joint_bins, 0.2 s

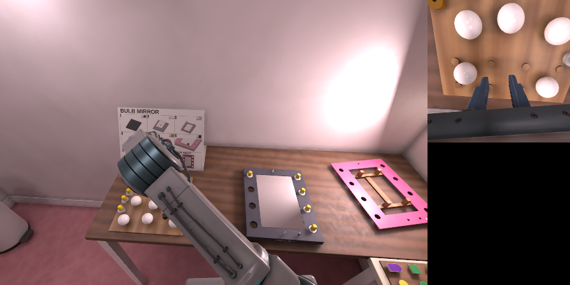R joints -54 59 -31 77 33 53 11, 558 368 76, 0 0 -100, -8 100 0, 31. Torso joints 523. Base. Camera 7 149 782, 75 -2 -67, -2 -100 0

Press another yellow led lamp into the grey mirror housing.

120 140 128 102 127 140 148 72 129 128 128 128
